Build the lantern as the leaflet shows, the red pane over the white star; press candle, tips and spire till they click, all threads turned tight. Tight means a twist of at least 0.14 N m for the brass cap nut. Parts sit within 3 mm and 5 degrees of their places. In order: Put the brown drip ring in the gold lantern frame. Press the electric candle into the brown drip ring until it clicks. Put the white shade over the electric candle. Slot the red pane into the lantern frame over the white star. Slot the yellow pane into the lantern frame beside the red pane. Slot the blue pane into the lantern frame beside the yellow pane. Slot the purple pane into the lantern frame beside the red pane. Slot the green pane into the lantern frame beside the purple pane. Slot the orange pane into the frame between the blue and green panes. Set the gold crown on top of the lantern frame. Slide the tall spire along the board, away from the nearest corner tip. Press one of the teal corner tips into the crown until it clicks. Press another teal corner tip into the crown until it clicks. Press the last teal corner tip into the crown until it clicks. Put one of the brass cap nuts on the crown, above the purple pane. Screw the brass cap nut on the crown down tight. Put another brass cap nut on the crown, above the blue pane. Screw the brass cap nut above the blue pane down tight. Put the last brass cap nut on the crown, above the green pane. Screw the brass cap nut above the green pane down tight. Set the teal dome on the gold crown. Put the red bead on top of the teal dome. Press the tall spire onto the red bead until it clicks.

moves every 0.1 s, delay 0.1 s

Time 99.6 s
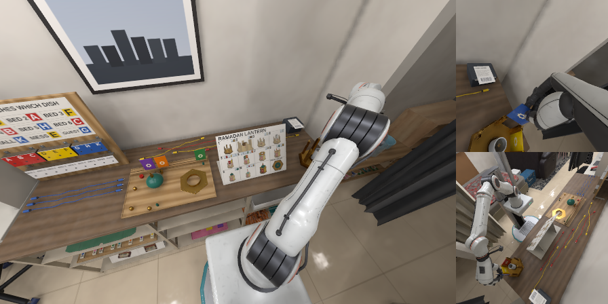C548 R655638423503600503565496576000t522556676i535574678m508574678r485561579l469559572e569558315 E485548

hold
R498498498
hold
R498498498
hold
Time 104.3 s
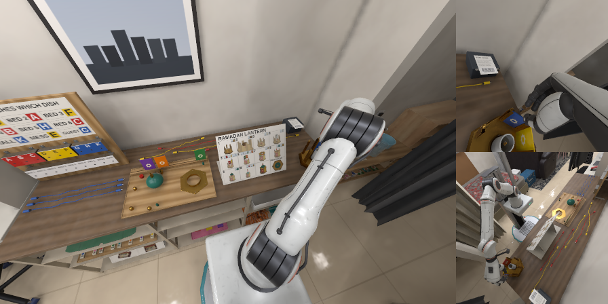C548 R655656423506600503564494576016t522548676i533585678m509585678r486557594l470555584e571560317 E485548

R473485496500497500500
R457476494500496499500
R447473493499495500500
R441471492498494501500
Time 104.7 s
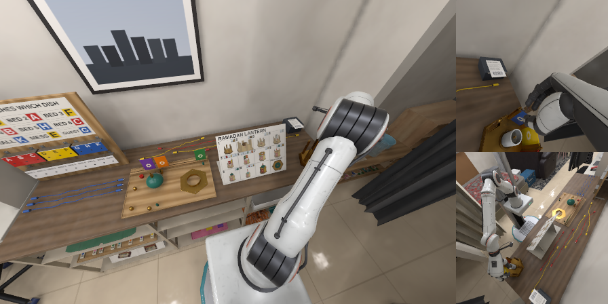C548 R642649421507600504561493579022t521545676i533588678m509588678r486557594l470555584e564553313 E485548

R440471492498494501500
R440470493498494501500
R440470493498494502500
R440471492498493502500
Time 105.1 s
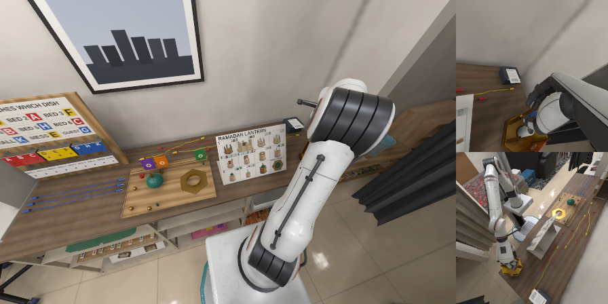C548 R617636419507600503554494584022t521545676i533588678m509588678r486557594l470555584e551542303 E485548

R439472492498493502500
R439474492498494502500
R438476493498494502500
R437479492498494502500
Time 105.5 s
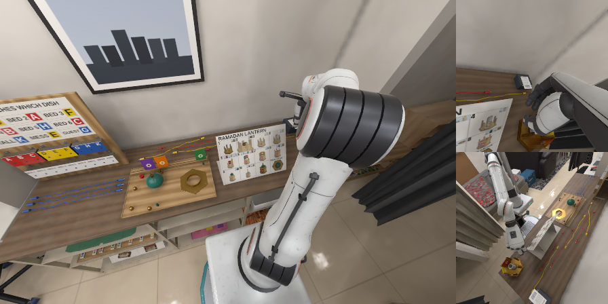C548 R590625416506600502546495589022t521545676i533588678m509588678r486557594l470555584e539536291 E485548

R435482492498493502500
R435484492498493502500
R435486492498493502500
R436490492498494502500
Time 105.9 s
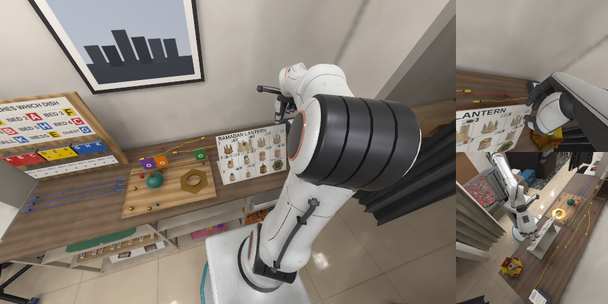C548 R563618413505600501537497593022t521545676i533588678m509588678r486557594l470555584e532533281 E485548

R433492492499494502500
R433495492499494502500
R435497493498493502500
R434500492498493502500
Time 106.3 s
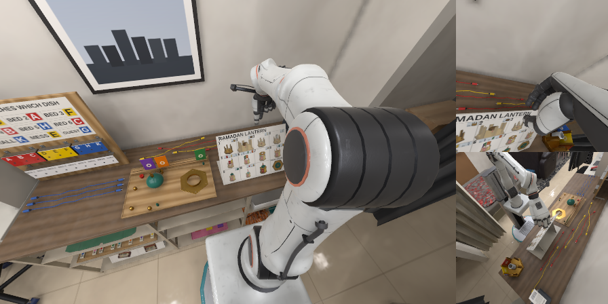C548 R534615410504600501529498596022t521545676i533588678m509588678r486557594l470555584e529532275 E485548

R435502492498494502500
R434505492499494502500
R434507492499493501500
R435509492499493501500
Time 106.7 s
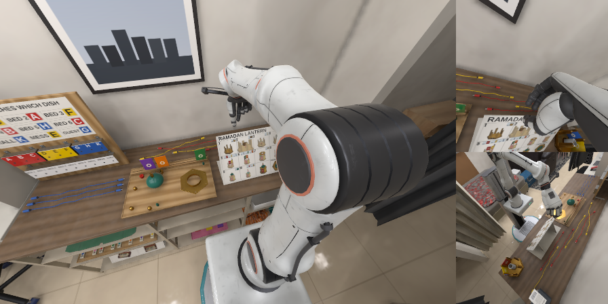C548 R506616407504600499520500598022t521545676i533588678m509588678r486557594l470555584e528532275 E485548

R436511492498494502500
R437513493498494502500
R436515493499493502500
R436518492499493502500
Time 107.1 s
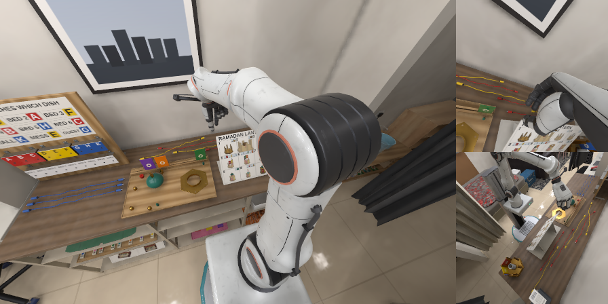C548 R478621403504600498510502599022t521545676i533588678m509588678r486557594l470555584e523533280 E485548

R439519492499494502500
R440521493499494502500
R440523493499494502500
R440525493500494502500
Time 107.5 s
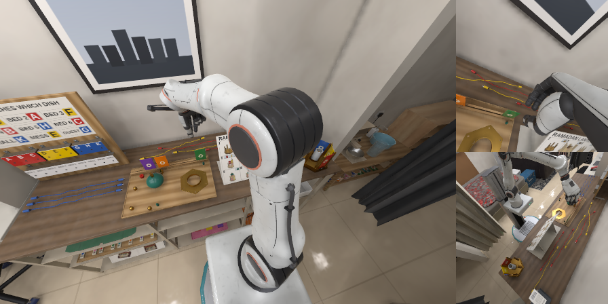C548 R451630400503600497501503600022t521545676i533588678m509588678r486557594l470555584e515536289 E485548

R439525493500494502500
R440524493499494502500
R440524493499494502500
R441524493500494502500
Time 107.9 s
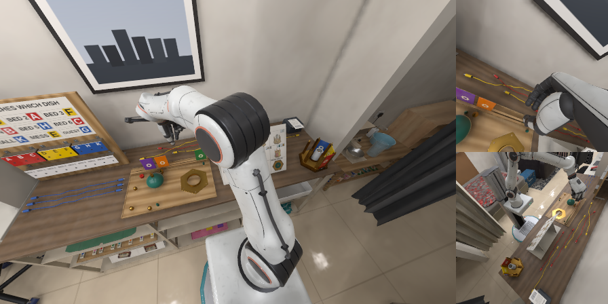C548 R424641398503600495492505600022t521545676i533588678m509588678r486557594l470555584e501542297 E485548

R441524493500494502500
R441524493500494502500
R442524493500494502500
R442524493500494502500
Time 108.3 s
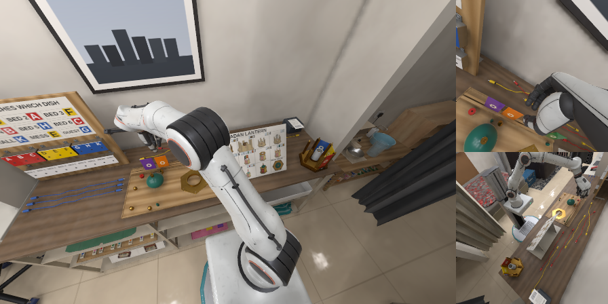C548 R398652394503600494483506598022t521545676i533588678m509588678r486557594l470555584e486553304 E485548

R448523494500494502500
R463524496
R483523499
R495514500500499503500
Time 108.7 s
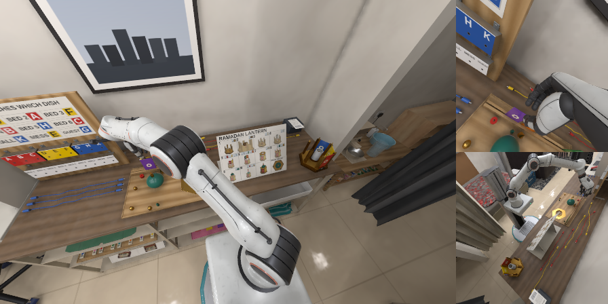C548 R379663392504600494477507597022t521545676i533588678m509588678r486557594l470555584e472567308 E485548

hold
R502498501501500501500
hold
hold
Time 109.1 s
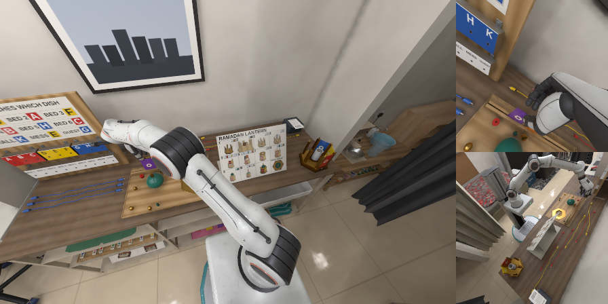C548 R377665392502600494476506597022t521545676i533588678m509588678r486557594l470555584e471569309 E485548

R501499499
hold
R502498500
R503499500
R503499500
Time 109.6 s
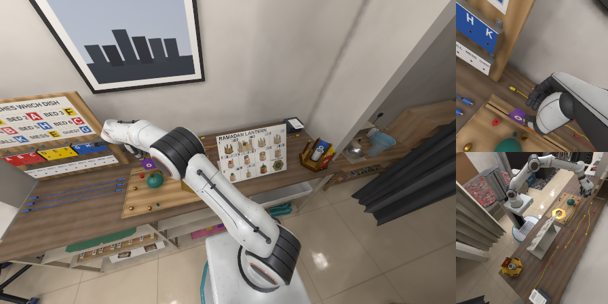C548 R378665393502600494476506597022t521545676i533588678m509588678r486557594l470555584e471569309 E485548

hold
hold
hold
R502509499
R502520500t500503500i500496500m500497500
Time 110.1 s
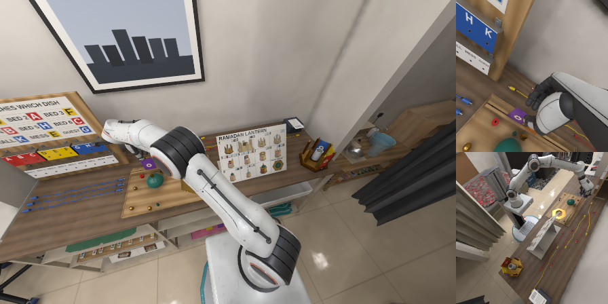C548 R378666393502600494476506597022t521545676i533588678m509588678r486557594l470555584e471568309 E485548

R502525499t500505500i500494500m500495500
R501520499i500494500m500495500
R502511498t500504500i500494500m500495500
R502503499t500504500i500494500m500495500
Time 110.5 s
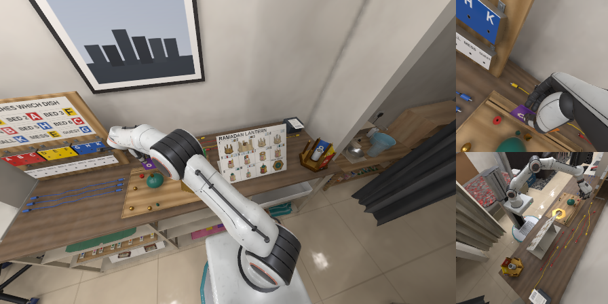C548 R378675393502600494476506597013t522549676i533583678m509584678r486557594l470555584e469572310 E485548

Rt500504500i500494500m500495500
Rt500504500i500494499m500495499
Rt500504500m500495499
Rt500503499m500499499
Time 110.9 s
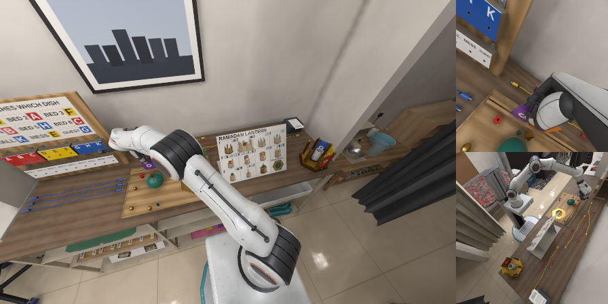C548 R378676393502600494476506597002t522553677i534576679m509577678r486557594l470555584e469572310 E485548

Rt501512496i498493498m500496498r500500497l500500498
Rt502521492i497489496m500492496r500500496l501500496
R501496499t502523491i497487495m499490495r500500496
R501485500t502523491i497486494m499490495r500500496l501501496
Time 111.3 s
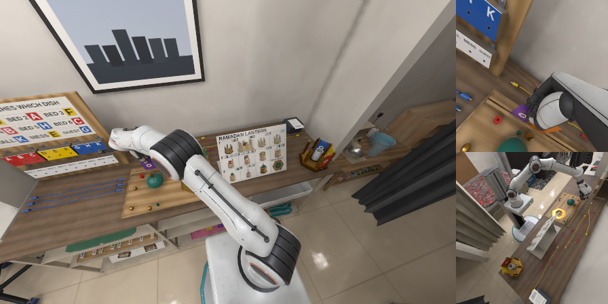C548 R378676393502600494476506597000t522556676i534575678m509575677r486557590l470556581e469572310 E485548

R502471501r500500496l501501496
R507456501500502500500i496487495r500501496
R513448500500504500500r500501496l500501497
R516442499500505500500
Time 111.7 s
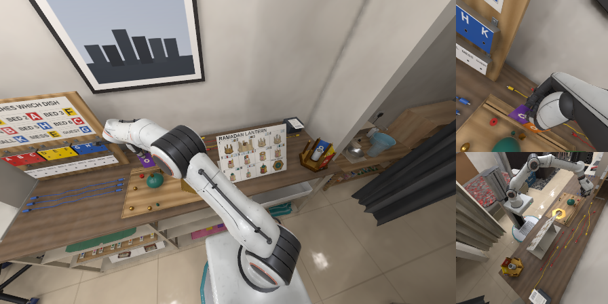C548 R380662393501600495478505597000t522556676i534574678m509575677r486557586l471557577e472567308 E485548

R519439499500505499500r499501496l500501497
R524440500500506499500
R531441500500506499500r499501497l500501498
R540448500500506499500
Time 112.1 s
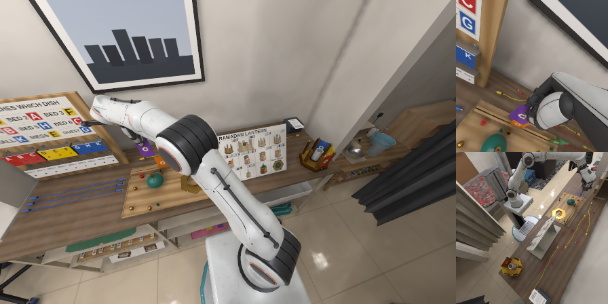C548 R389637393501600496487504599000t521556676i533574678m509575677r486558581l470558574e480557304 E485548

R547457500500506499500r500502499l500501499
R555466501500507499500
R560473501500506499500
R564479501500506498500r499502499
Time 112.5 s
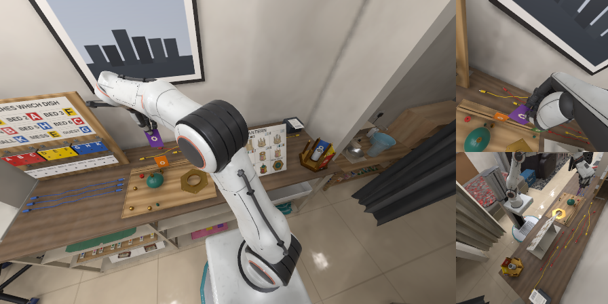C548 R410619394500600497496503600000t521556676i533574678m509575677r486560580l469559573e493545297 E485548

R563482500500506498500
R564483500500506498500
R565483500500506499500
R564484501500506499500
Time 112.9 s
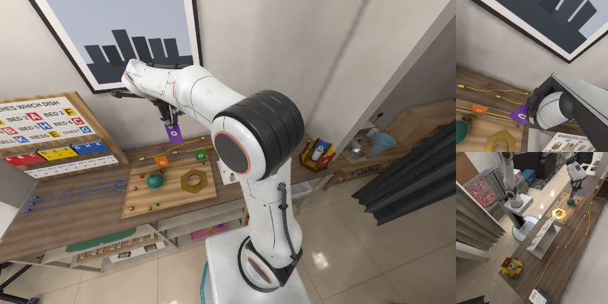C548 R437612394500600497505503600000t521556676i533574678m509575677r485561580l469559572e509537288 E485548

R565483501501506498500
R564483501501506498500
R565484500500506498500
R565487500500506498500
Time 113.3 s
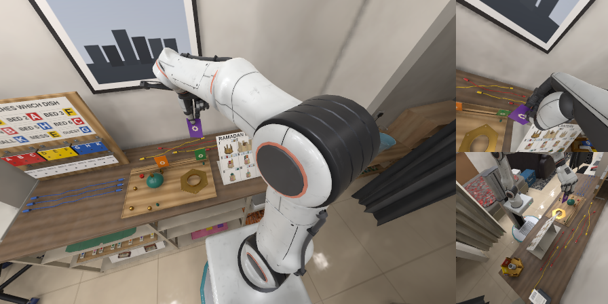C548 R464605394500600499513501599000t521556676i533574678m509575677r485561580l469559572e522533278 E485548

R566488501500507498500
R565491501500507499500
R565493501500506499500
R566495501501506498500
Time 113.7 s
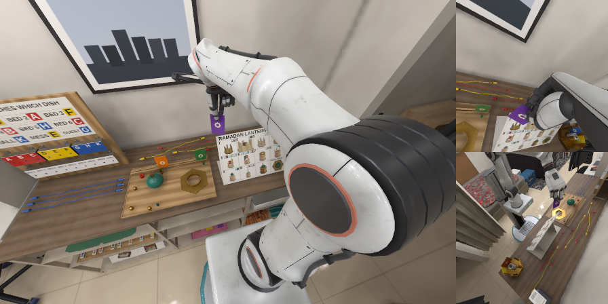C548 R492600395500600499523501597000t521556676i533574678m509575677r485561580l469559572e529532268 E485548

R566497501501506498500
R565501501501507499500
R565503502501507499500
R566505501501507498500
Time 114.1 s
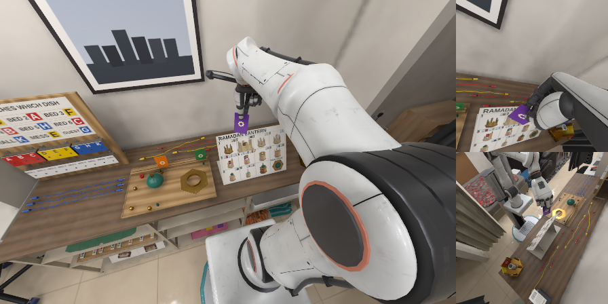C548 R520600395500600500532500595000t521556676i533574678m509575677r485561580l469559572e531532261 E485548

R565508501501506498500
R564511501501506498500
R564513501501507498500
R564515501501507498500
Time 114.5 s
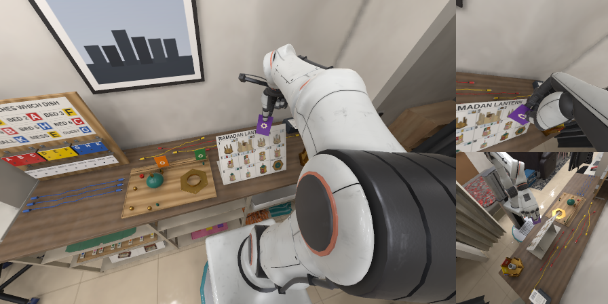C548 R548604396500600501540499592000t521556676i533574678m509575677r485561580l469559572e529532260 E485548

R562517501501506498500
R563519501501506498500
R563521501501507498500
R563522501501507498500
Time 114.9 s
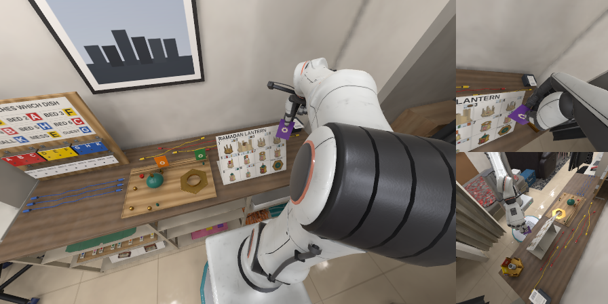C548 R575611396501600502548498588000t521556676i533574678m509575677r485561580l469559572e529532266 E485548

R561522501501506498500
R561523500501506499500
R562523500501507499500
R561522501502507498500
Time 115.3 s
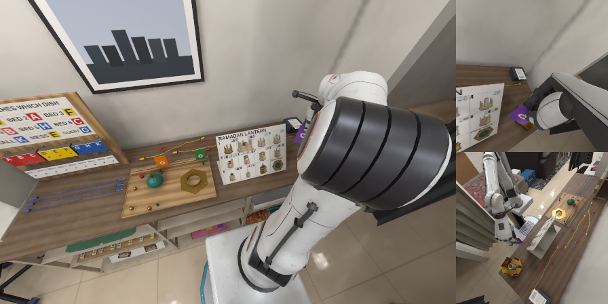C548 R601621396500600502556498583000t521556676i533574678m509575677r485561580l469559572e535533277 E485548

R559522501502506498500
R557522500501506498500
R551522500501506498500
R533522500
